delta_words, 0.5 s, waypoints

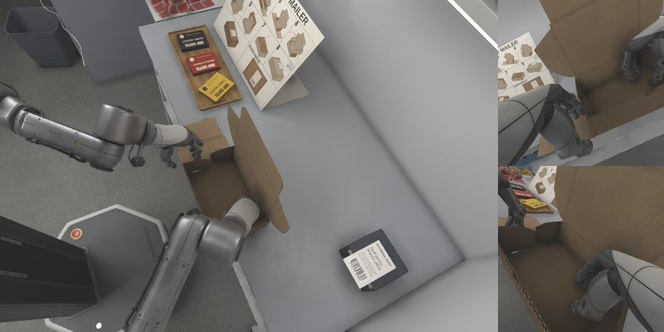R 36 801 221, -17 98 11, 67 3 74, 29, tips 15 28 134, 25 74 135, 7 72 135, -11 73 131. L -106 774 365, 12 98 -14, -88 4 -48, 48, tips 13 -18 134, 25 -82 135, 7 -83 135, -11 -84 131. Base. Camera 1622, 9 90 42, 100 -10 0

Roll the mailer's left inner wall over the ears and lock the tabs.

R left 3 down 16 near 2 tipnear 1 tipleft 2 open 8t500500500i500499500m499517506r499519503 L left 28 down 1 away 43 tipaway 6 ccw 16 tipright 10 open 1t500500500i500499501m500499500r500500500 B500500500
